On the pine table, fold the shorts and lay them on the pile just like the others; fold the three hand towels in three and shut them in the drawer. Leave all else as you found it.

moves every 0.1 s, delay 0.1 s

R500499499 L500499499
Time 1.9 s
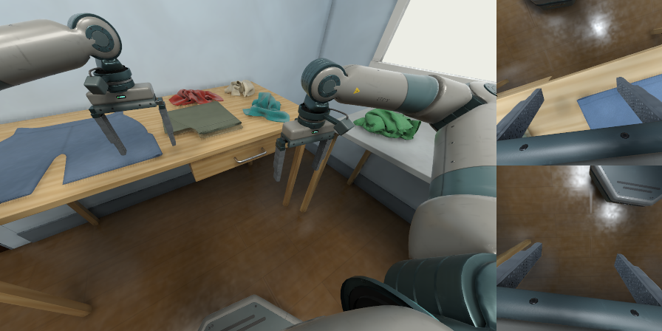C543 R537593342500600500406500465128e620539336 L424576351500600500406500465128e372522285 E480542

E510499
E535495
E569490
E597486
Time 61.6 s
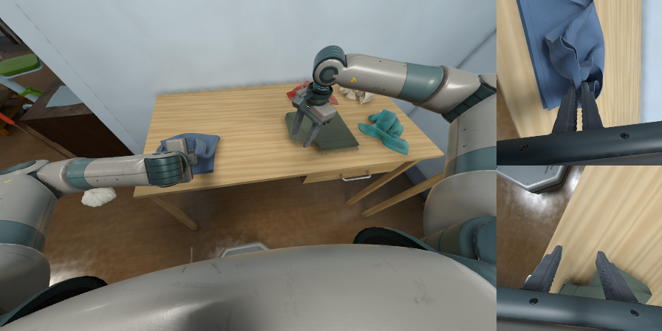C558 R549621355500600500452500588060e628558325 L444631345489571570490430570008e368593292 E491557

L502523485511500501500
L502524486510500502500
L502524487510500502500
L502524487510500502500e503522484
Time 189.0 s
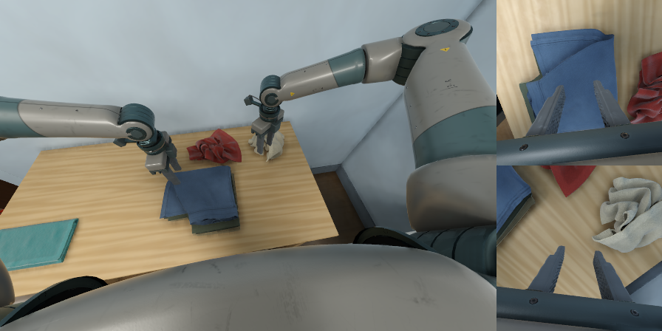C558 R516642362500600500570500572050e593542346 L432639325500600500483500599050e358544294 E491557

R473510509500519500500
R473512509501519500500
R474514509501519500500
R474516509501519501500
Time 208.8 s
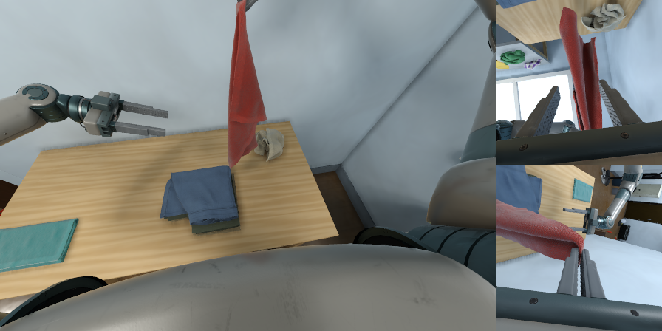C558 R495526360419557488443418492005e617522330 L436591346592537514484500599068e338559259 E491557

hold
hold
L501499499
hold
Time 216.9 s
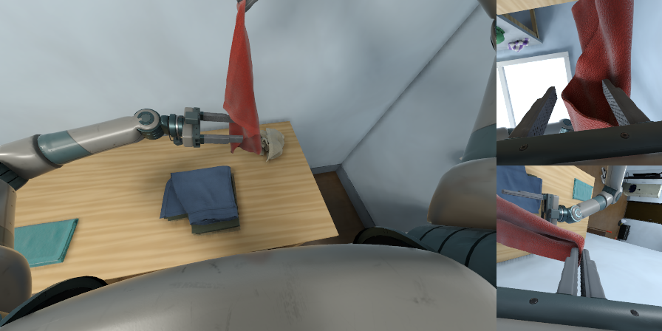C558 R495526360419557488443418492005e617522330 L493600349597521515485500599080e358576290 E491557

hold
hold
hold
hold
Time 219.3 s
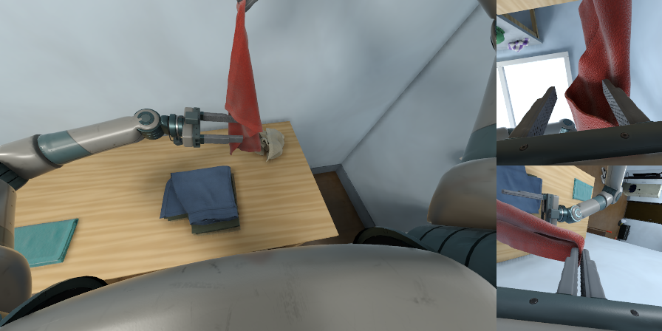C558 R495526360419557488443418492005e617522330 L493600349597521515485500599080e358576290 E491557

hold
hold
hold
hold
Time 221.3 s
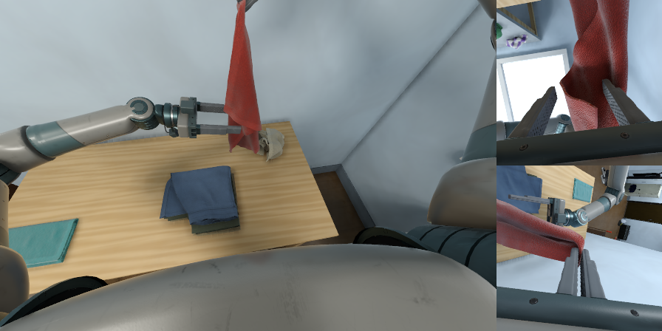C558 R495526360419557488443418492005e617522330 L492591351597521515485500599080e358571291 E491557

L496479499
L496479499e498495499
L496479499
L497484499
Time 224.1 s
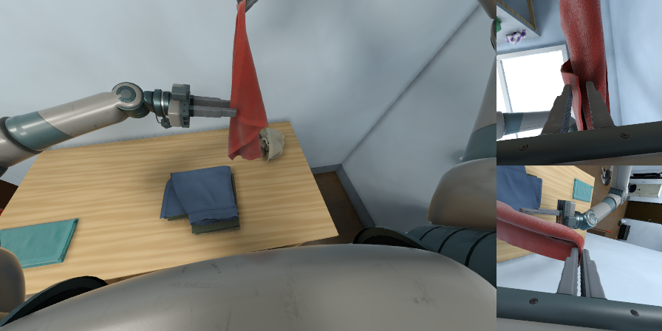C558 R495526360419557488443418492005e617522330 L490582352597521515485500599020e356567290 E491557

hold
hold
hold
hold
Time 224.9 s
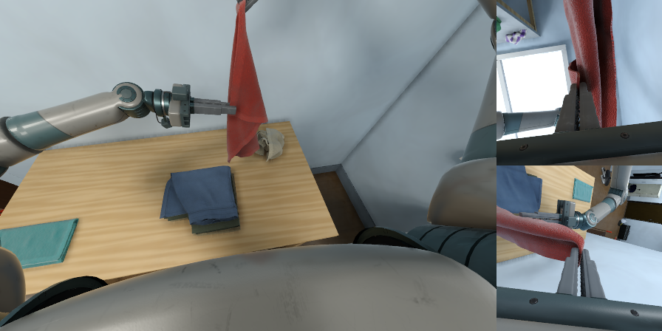C558 R495526360419557488443418492005e617522330 L490582352597521515485500599003e356567291 E491557

R502499498500510500500 L488492497501496508500
R503498498500514500500 L483488496502494511500
R503498497500515500500 L481486495502493512500
R503498498501516500500 L480486495501493513500
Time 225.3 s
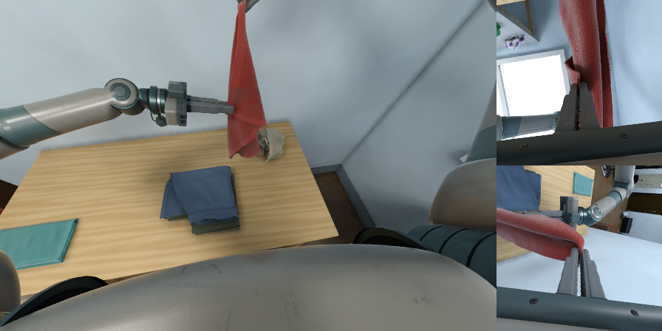C558 R495526360418558494443418496005e620521327 L487581351595526518481498598003e354559289 E491557

R503499499500516500500 L480485496501492513500
R503499500500516500500 L480485497501492513500
R503498500500516501500 L480484497502492513500e500433486
R503499499500516500500e508484486 L479484497502493513500e502435484
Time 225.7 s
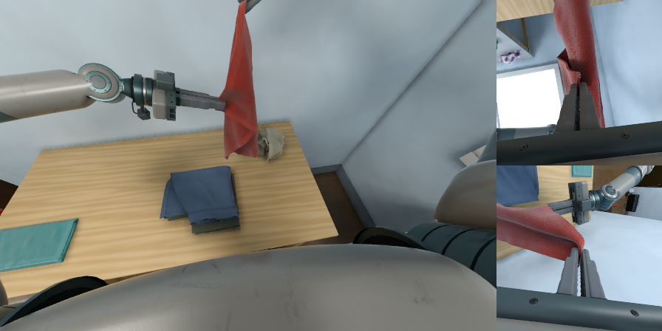C558 R496526360419558508443418506005e624517323 L481576350589538526474494596003e351540286 E491557

R503498498500516500500 L479483497502492513500e505436483
R503498498500516500500 L479483497501492513500e507440482
R502499499500516500500 L478483497501492514500e509442481
R502500499500516500500 L478482498503492515500
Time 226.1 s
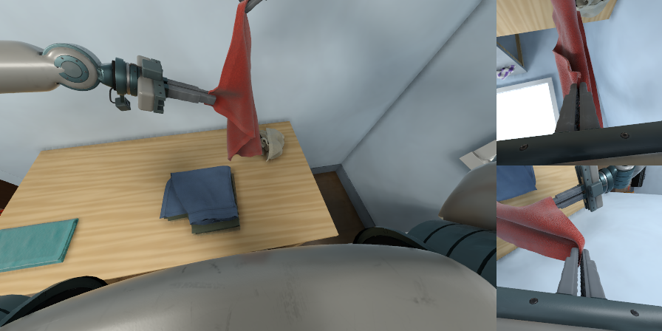C558 R497526360421558522445418516005e627512319 L475571350580549534468489594003e352520280 E491557

R502500500500517500500 L477481499505492516500e513446479
R503500499501517500500 L477480499507492517500e510455479
R503501498501517500500 L476479499507492517500e507467480
R503501498501517500500 L475477499507491517500e504476482
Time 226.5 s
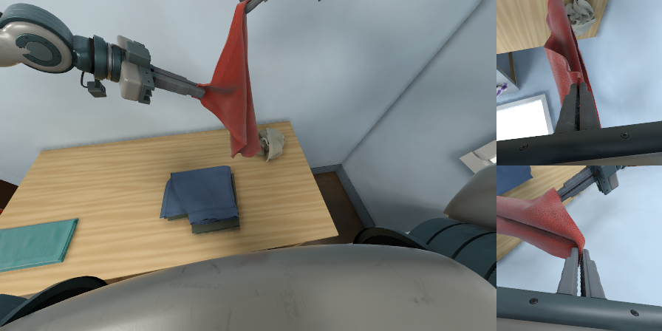C558 R497526360426558535448418525005e627506315 L468566350569560542463480591003e355503273 E491557

R502502499500518500500 L474476500507491517500
R502503500500518500500 L474475500508491518500
R502504499500518500500 L474476501508491518500
R503504499500517500500 L476476500508492518500e510476488
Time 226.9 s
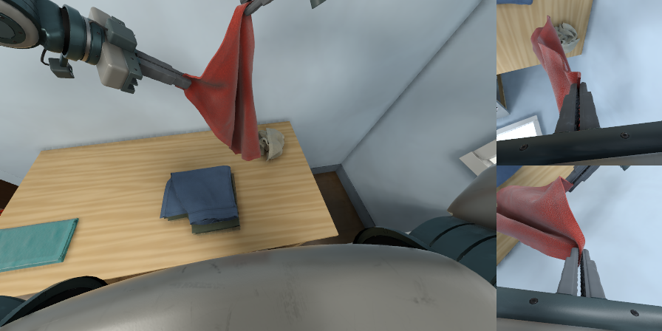C558 R498527361434557549454418534005e625501313 L460559350553567552460466585003e356496267 E491557

R504504499500517501500 L478476500507492517500e509482492
R504504499500517501500 L479477500507492517500e511482494
R503504499500517500500 L480478500507492517500
R503503499500517500500e478479502 L482479500508493517500
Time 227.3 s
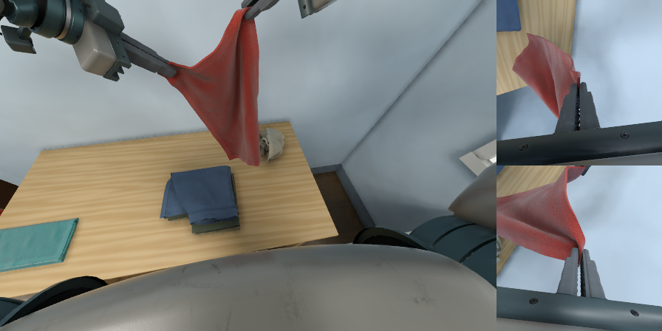C558 R499529361444557560461418542005e621495313 L453552350535571561460452579003e359489263 E491557

R503503499500516500500 L484480499508495516500e513483498
R503503499500516500500 L486480499508497516500e509490501
R503503499500516500500 L487481499507498515500e508492502
R502503499500516500500 L487482500507498515500
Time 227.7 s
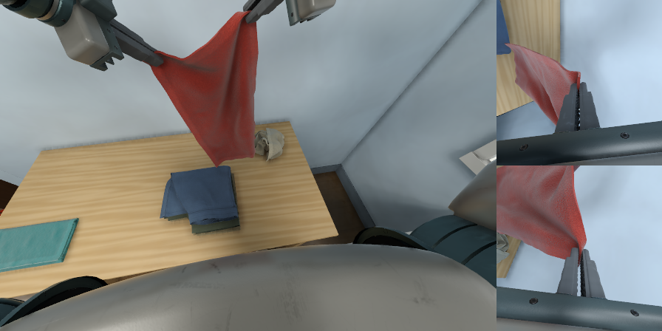C558 R500530361456558569469418548005e615489314 L447546350519571568465440572003e363483262 E491557

R502503499501515500500 L487482500507498514500
R503503498500515500500 L488482500508498515500
R503503498500515500500 L489482499508498515500e513489502
R503502498500515500500 L490483500508498515500e511493507
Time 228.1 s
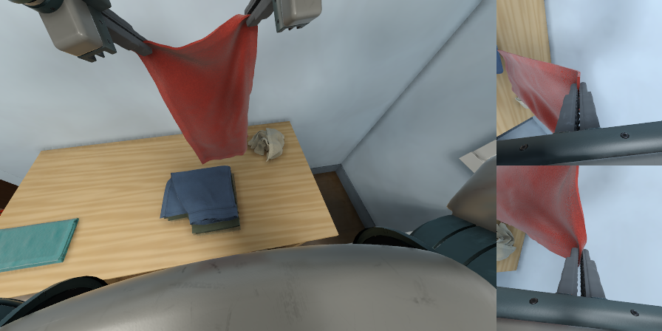C558 R501532361467557575477418553005e607483315 L443541351506568573474430567003e366479261 E491557

R503503499501515500500 L491484500507497515500e511493508
R502503500501515500500 L492485501507498515500e514490507
R502503499500515500500 L493486500507498514500
R502502499500511500500 L496489499505499510500
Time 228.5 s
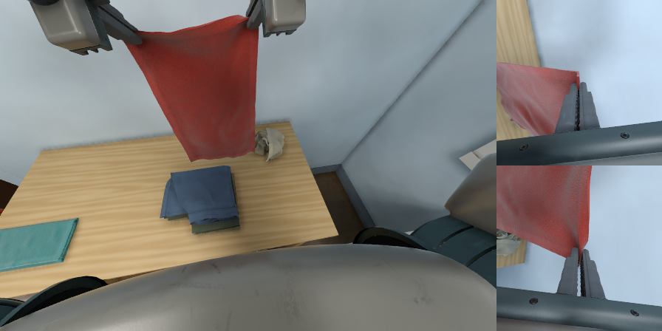C558 R501533361480557580486418555005e598478315 L440536351494562578485422561003e370476262 E491557

L498493498503499506500
hold
hold
R501499499
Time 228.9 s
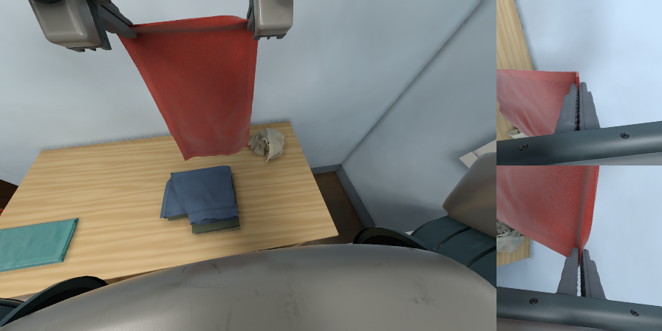C558 R502534361487557581491418557005e592476316 L439534351488558581491418557003e373474262 E491557

hold
hold
hold
hold
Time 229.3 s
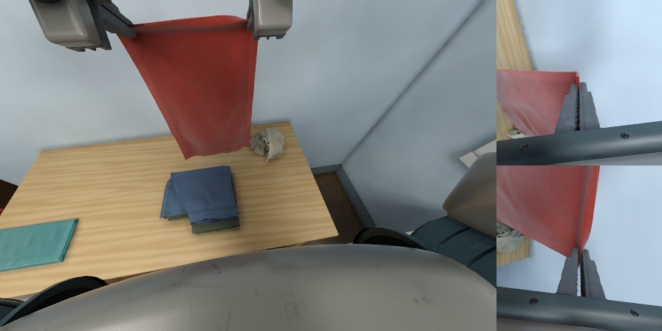C558 R502534361488557581491418557005e592476316 L439534351488558581491418557003e373473262 E491557

L501499499
hold
hold
hold
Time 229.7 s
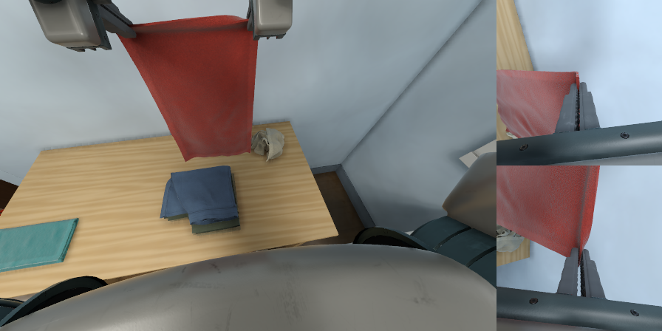C558 R502534361488557581491418557005e592476316 L439534351488558581491418557003e373473262 E491557

hold
hold
hold
hold
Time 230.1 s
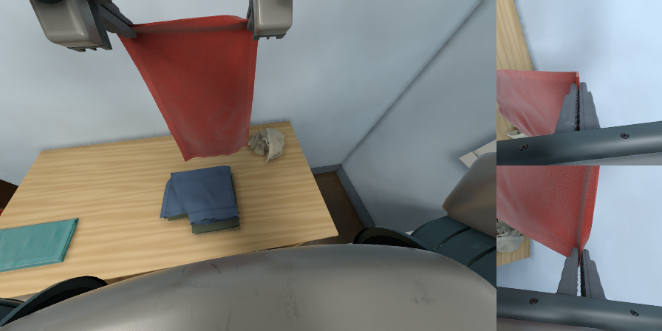C558 R502534361488557581491418557005e592476316 L439534351488558581491418557003e373473262 E491557

hold
hold
hold
hold
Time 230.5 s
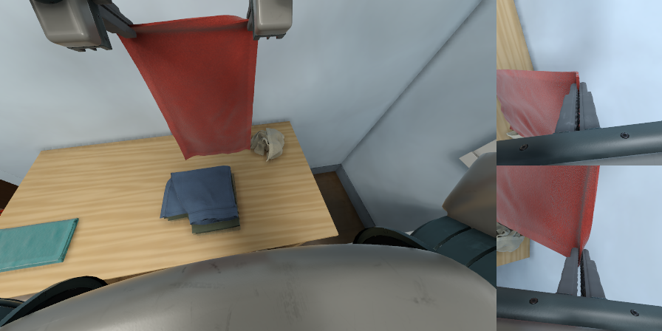C558 R502534361488557581491418557005e592476316 L439534351488558581491418557003e373473262 E491557

hold
hold
hold
hold
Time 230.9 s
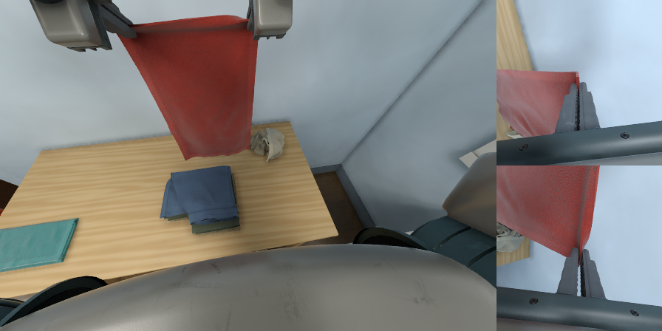C558 R502534361488557581491418557005e592476316 L439534351488558581491418557003e373473262 E491557

hold
hold
hold
hold
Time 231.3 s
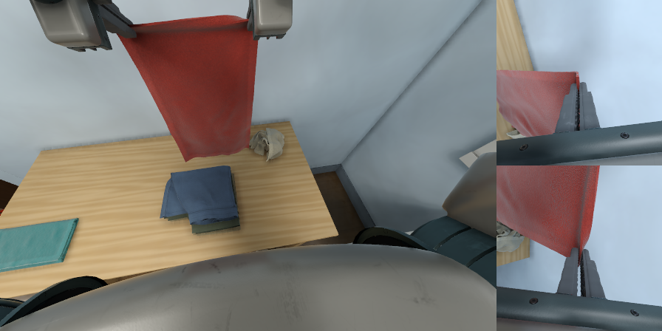C558 R502534361488557581491418557005e592476316 L439534351488558581491418557003e373473262 E491557

hold
hold
hold
hold
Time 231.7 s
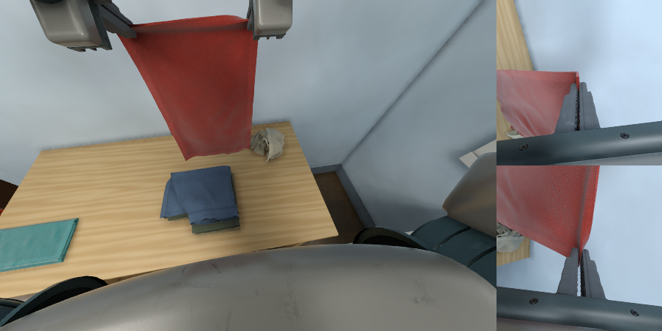C558 R502534361488557581491418557005e592476316 L439534351488558581491418557003e373473262 E491557

hold
hold
hold
hold
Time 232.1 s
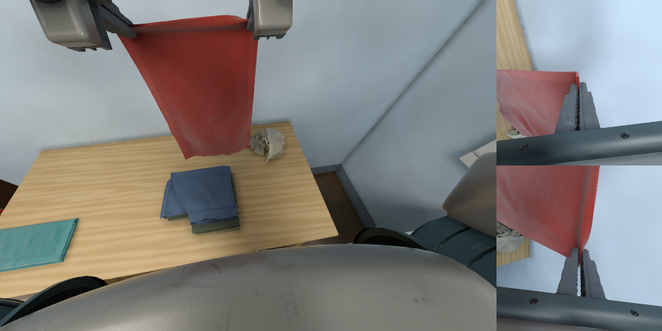C558 R502534361488557581491418557005e592476316 L439534351488558581491418557003e373473262 E491557

hold
hold
hold
hold
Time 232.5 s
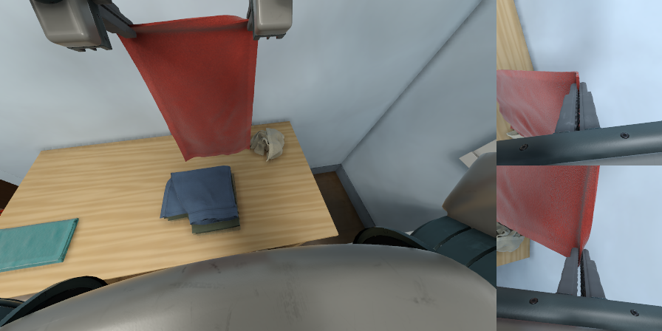C558 R502534361488557581491418557005e592476316 L439534351488558581491418557003e373473262 E491557

hold
hold
hold
hold
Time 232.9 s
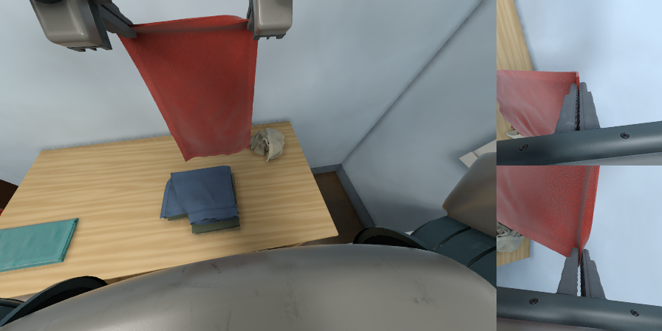C558 R502534361488557581491418557005e592476316 L439534351488558581491418557003e373473262 E491557

hold
hold
hold
hold
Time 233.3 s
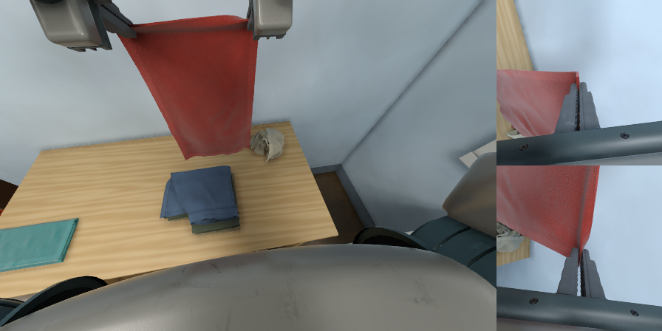C558 R502534361488557581491418557005e592476316 L439534351488558581491418557003e373473262 E491557

hold
B499504500
B497512500
B495521500
B492529500
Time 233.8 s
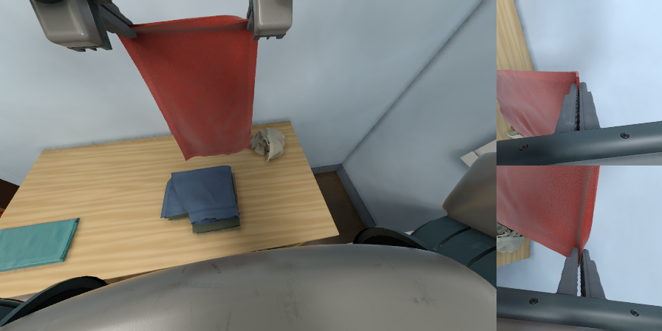C558 R501534361487557581492418557005e591475315 L439534351487558581491418557003e371473262 E491557

B490537500
B488544499
B487550499
B485556499
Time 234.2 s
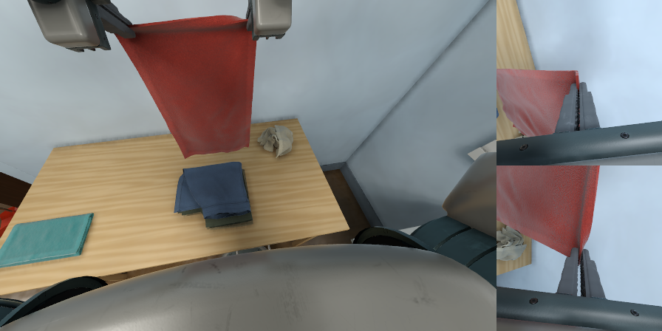C558 R501533361487557581491418557005e591475315 L439534351488558581491418557003e372474262 E491557

B484561499
B483564499
B483567500
B482569500
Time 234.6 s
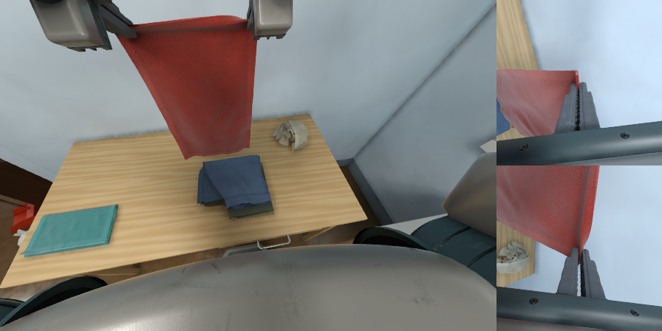C558 R502534361487557581492418557005e592475315 L439534351488558581491418557003e372473262 E491557

B482570499
B481570499
B482568499
B483565500
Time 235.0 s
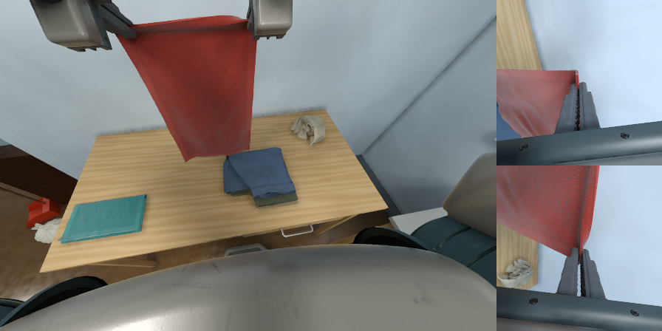C558 R502534361488557581491418557005e592475316 L439534351488558581491418557003e373473262 E491557

B484562500
B485558499
B486552499
B488546500
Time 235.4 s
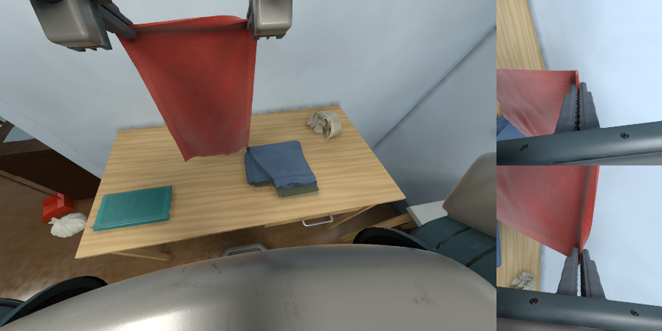C558 R502533361488557581491418557005e593476316 L439534351488558581491418557003e373474263 E491557

B489539500
B492531499
B494523500
B496515500
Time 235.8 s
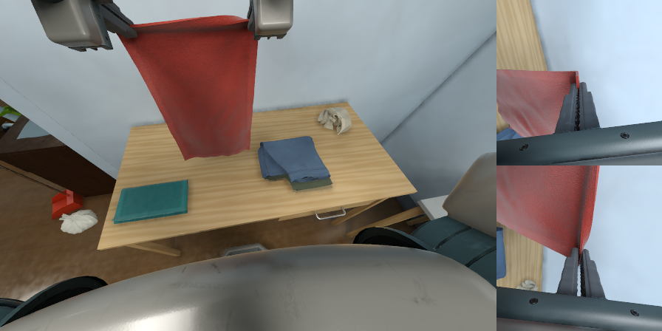C558 R502533361488557581491418557005e594476316 L439534352488558581491418557003e374473263 E491557

hold
hold
hold
hold
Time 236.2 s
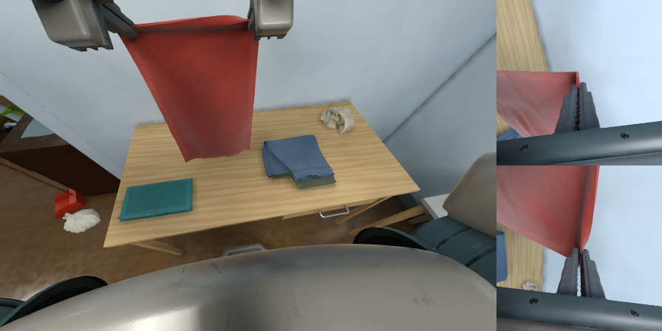C558 R502534361488557581491418557005e593476316 L440534352488558581491418557003e374473263 E491557

hold
hold
hold
hold
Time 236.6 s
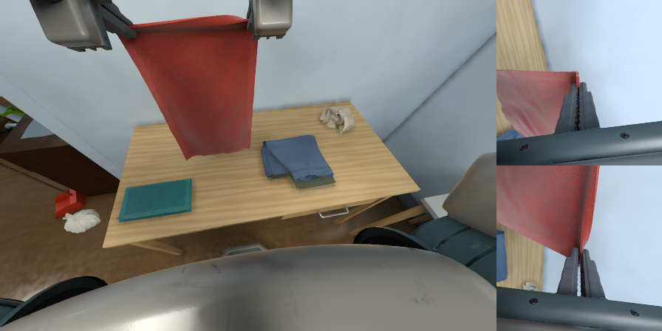C558 R502534361487557581491418557005e592475316 L439534351488558581491418557003e373473262 E491557

hold
hold
hold
hold
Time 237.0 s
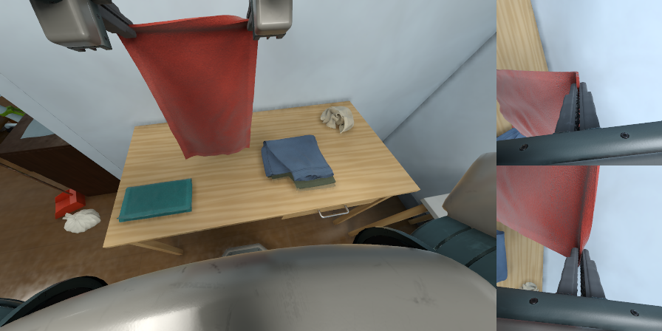C558 R502534361488557581491418557005e592475316 L439534351488558581491418557003e373473262 E491557

hold
hold
hold
hold
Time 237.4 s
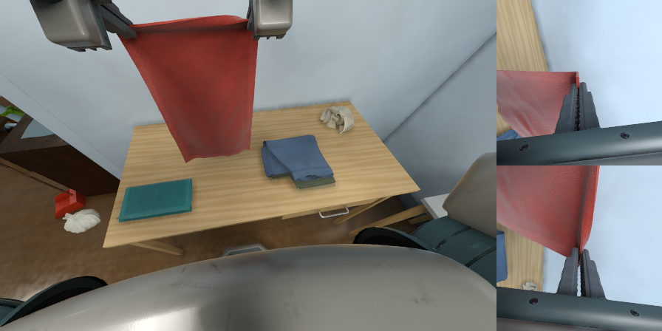C558 R502534361488557581491418557005e592476316 L439534351488558581491418557003e373473263 E491557

hold
hold
hold
hold
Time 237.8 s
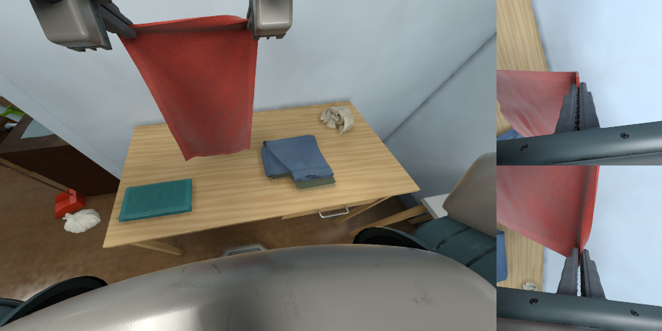C558 R502534361488557581491418557005e592476316 L439534351488558581491418557003e373473262 E491557

hold
hold
hold
R501499511 L501500511
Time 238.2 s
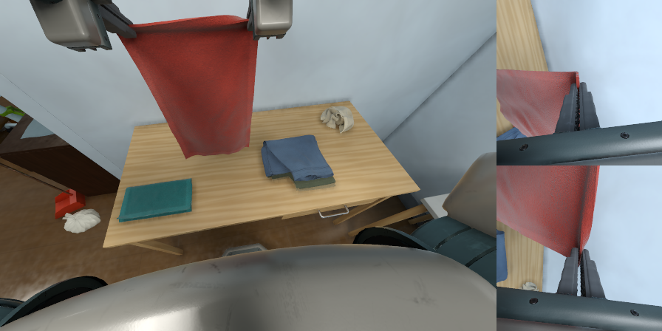C558 R502534361488557581491418557005e592476316 L439534351488558581491418557003e373473262 E491557

R501500523 L501500524
R501502534 L501502535
R501505539 L501504539
R500506540e503516514 L501505540e509507525
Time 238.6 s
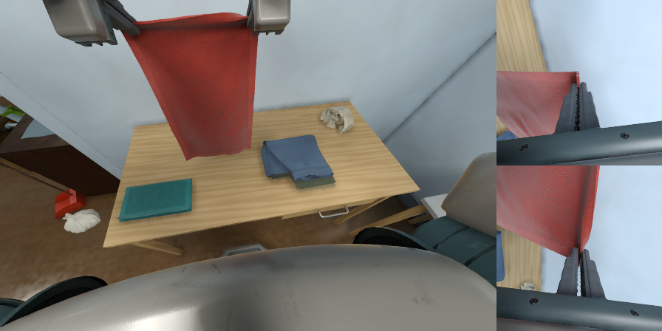C558 R502534367488557581491418557005e593478318 L439534357488558581491419557003e374475267 E491557

R500506539e502515513 L501505538
R500506537e501515513 L501506537
R500507536e500516514 L500507536
R500509536e499517514 L499509536
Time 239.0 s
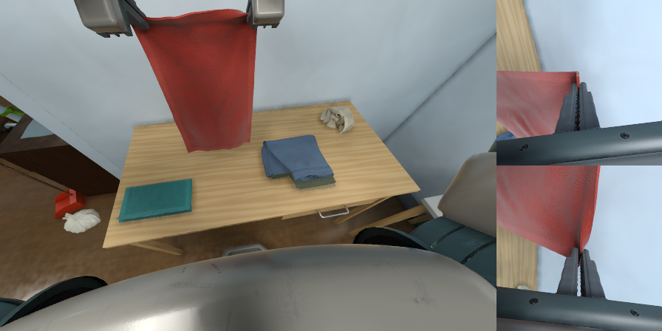C558 R501536379488558581491418557005e593483321 L439536369488558580491419557003e376476273 E491557

R500510537e498517514 L499510537
R499512537e497517515 L499511536
R499511536e496517515 L499510536
R498512534e495517515 L499511534
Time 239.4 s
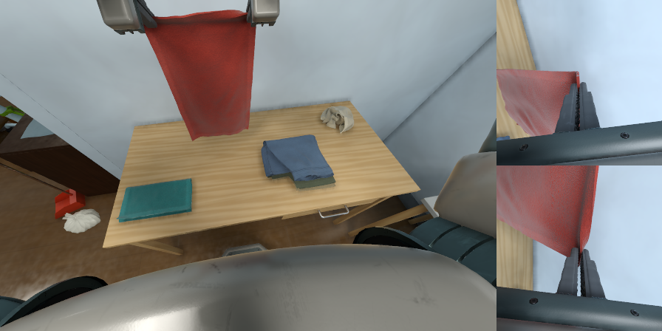C558 R501539391488558581491418557005e593487325 L439539381488558580491419557003e379479280 E491557

R498512534e494517514 L498512534
R498514535500499500500e493517514 L498514535
R497515536499499500500 L497516536499500500500
R497518538498500500500 L497518538
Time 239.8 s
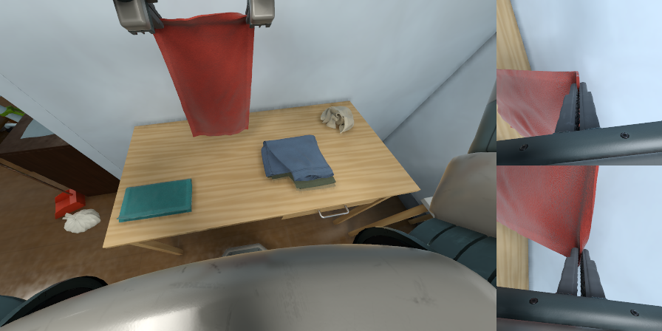C558 R500543402488558581491418557005e591492329 L438543392487558580491419557003e381483287 E491557

R497521539498500500500 L497520539498500500500
R497523537498500500500 L497523537
R497525534498500500500 L497524534499500500500
R498525527498500500500 L498525527499500500500e511518522
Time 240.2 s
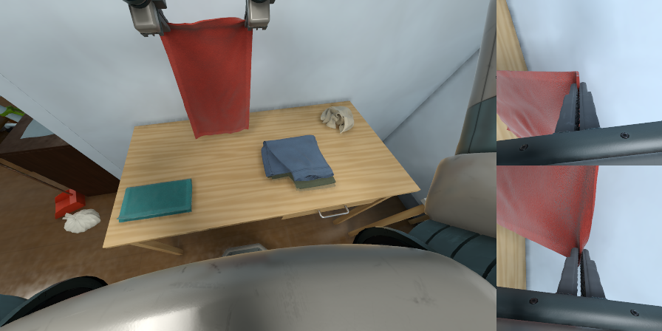C558 R499550414488560579491420559005e588498334 L437550404488560579491420559003e384489295 E491557

R499525518498500500500 L498525519498500500500
R500524507497500499500 L500524507497500500500
R501524496496500499500e496510506 L501524496496500499500
R502524487495500499500e499507504 L502524486495500499500
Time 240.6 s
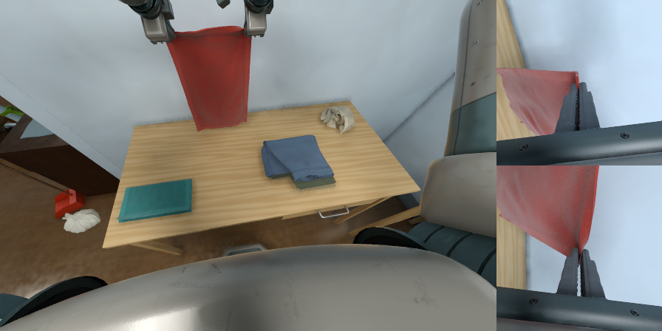C558 R498558421488562577491422561005e585503337 L436558412488562578490421561003e387493300 E491557

R503525480494500499500e501506503 L502525479494500499500
R504526475494500499500e503508503 L503526475493500499500
R504527473493500499500e504507502 L504527473493500499500
R504527472493500499500e504507502 L505527473493500499500
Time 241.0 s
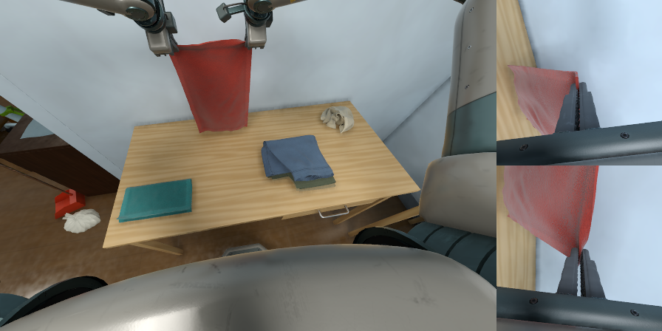C558 R499566417488566574490425566005e586505338 L437566407488566574489425565003e386495301 E491557

R505528472492500499500e503507502 L505528472492500499500
R504529471492500499500 L505529471491500499500
R505530470492500499500 L504530470491500499500
R505530469492500499500 L504531469491500499500
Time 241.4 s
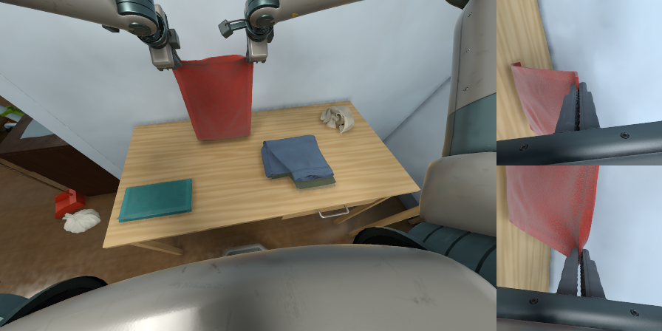C558 R500575409489572568489431571005e587507339 L438575399489572569488430571003e384497301 E491557

R505530468491500499500 L505531468491500499500
R505530467491500498500 L505531467491500499500e497507503
R505531466491500498500 L505531465491500499500e498507503
R505532465491500498500 L505531465492500499500e498507504
